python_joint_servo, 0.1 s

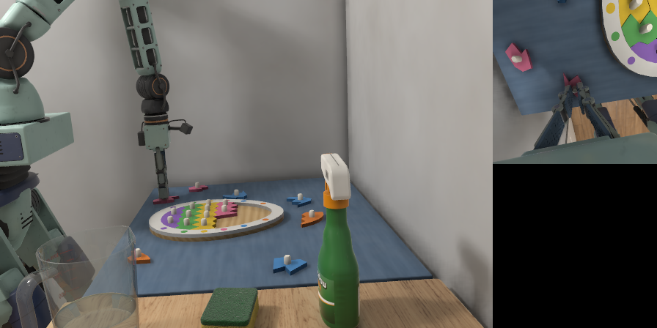R joints -38 42 1 130 -4 8 37, 305 214 33, 0 0 -100, 9 -100 0, 12. Torso joints 386. Base. Camera 542 -1088 373, -1 98 -21, 100 -1 -6
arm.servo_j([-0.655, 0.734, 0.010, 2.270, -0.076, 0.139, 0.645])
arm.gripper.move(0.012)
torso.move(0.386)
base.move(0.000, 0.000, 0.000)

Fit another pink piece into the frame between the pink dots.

arm.servo_j([-0.653, 0.709, 0.012, 2.278, -0.075, 0.156, 0.644])
arm.gripper.move(0.000)
